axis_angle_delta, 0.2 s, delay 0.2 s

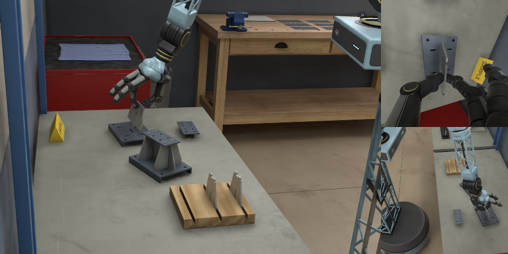R 791 -185 116, 42 10 -90, 83 36 42, 0, tips 0 -12 175, 30 97 176, 0 8 177, -30 97 176. Camera 634 1541 722, -1 -93 -37, -100 -1 5

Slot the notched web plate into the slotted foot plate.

position: -0.1 0.1 -0.6; rotation: -0.41 -0.90 0.15 0.4; thumb: 0.0 2.7 -1.6; index: 0.0 0.0 0.0; middle: 0.0 -4.2 -2.8; ring: 0.0 0.0 0.0
